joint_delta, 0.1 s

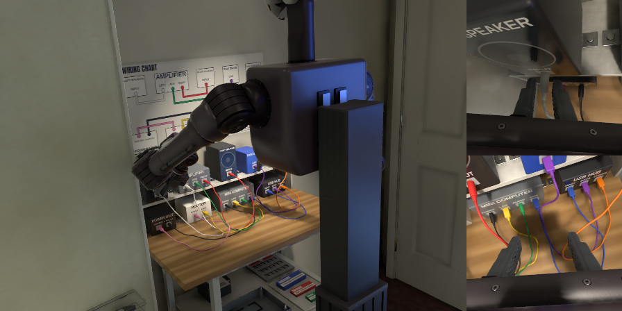R joints 0 21 -9 118 -34 -82 64, 513 -220 1063, 55 -13 -83, -24 -97 0, 60. L joints 49 30 -58 81 -54 -73 91, 637 204 1035, 56 36 -75, -1 -90 -44, 21. Torso joints 915. Base. Camera -714 736 1565, 81 -52 -27, -56 -82 -7

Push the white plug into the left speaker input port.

L443489582558424442536500 B500500500
